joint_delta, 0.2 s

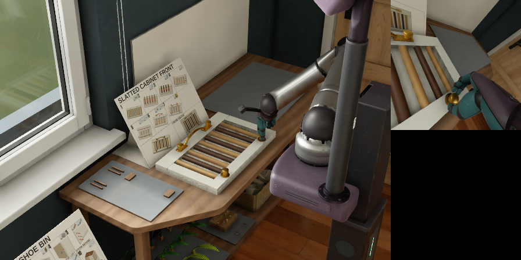R joints 81 73 50 111 45 -52 -67, 422 -322 54, -1 0 -100, 53 -85 -1, 28, tips 15 25 125, 23 68 125, 6 68 125, -10 41 65, -21 40 58. Torso joints 745. Base. Camera -481 1453 1382, 47 -69 -55, -83 -56 -1

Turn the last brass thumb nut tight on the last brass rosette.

R546448434479394827287501t500500500i500500500m500500500r500500500l500500500 B500500500
